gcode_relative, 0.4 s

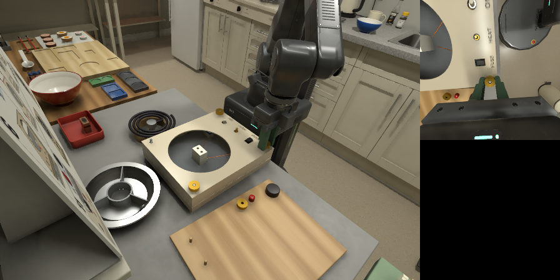R 391 254 933, 0 0 -100, -100 2 0, 22. Base. Camera 842 507 1345, -53 -55 -65, -76 65 8

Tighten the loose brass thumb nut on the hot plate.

G91 G1 X-0.7 Y-0.2 Z-0.1 A0.0 B0.0 C-25.0 S37.2
